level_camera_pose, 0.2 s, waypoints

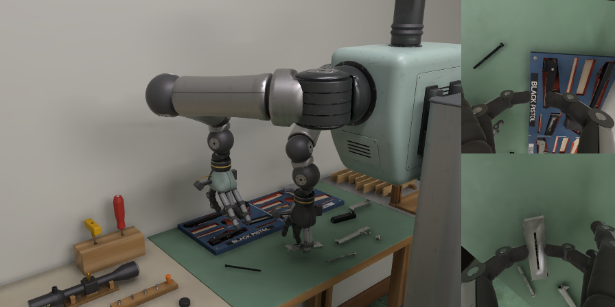R 206 698 1213, -1 100 7, -23 -7 97, 19, tips 0 -21 129, 23 80 144, 0 16 131, -23 80 144. L -29 616 1264, 0 100 1, -60 0 80, 17, tips 0 18 129, 23 -103 129, 0 -16 131, -23 -103 129. Base. Camera 739, 0 32 95, 100 0 0
R551674553499600507477493597019t500500500i500500500m500500500r500500500 L493654566500600501440500580017t500500500i500500500m500500500r500500500 B500500500

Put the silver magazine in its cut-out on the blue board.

R553669559499600506493494600004t500506497i500498501m500491496r500499501 L495657562500600501417500556017i500499500m500499500
